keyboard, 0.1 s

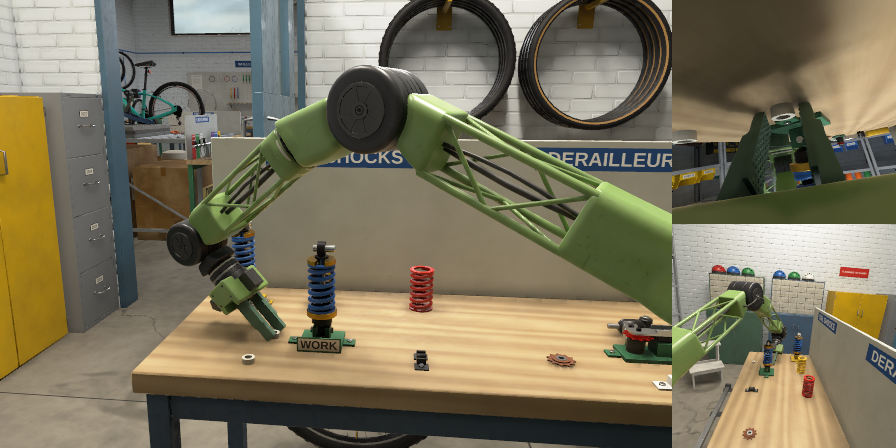R -110 421 958, 66 70 -26, 37 0 93, 30. Base. Camera 429, 0 21 98, 100 0 0

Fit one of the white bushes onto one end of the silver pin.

> x17
